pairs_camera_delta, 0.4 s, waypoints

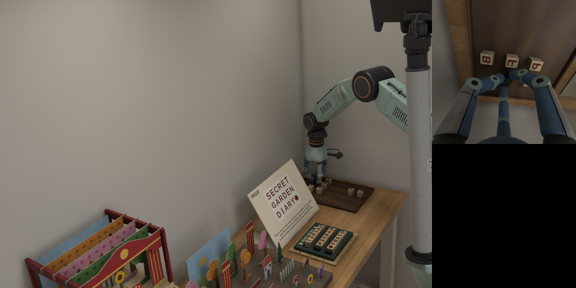R 405 139 1899, 10 92 39, -85 28 -45, 14, tips 0 -8 146, 17 9 147, -15 8 147. Base. Camera 943, -10 -92 -39

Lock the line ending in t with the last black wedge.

position x=-2 y=-10 z=-34 rotation rx=+0.6 ry=+7.3 rz=+2.7 grip=-14 thumb thumb_x=+0 thumb_y=+1 thumb_z=-1 index index_x=-5 index_y=-3 index_z=-2 middle middle_x=+5 middle_y=-3 middle_z=-2
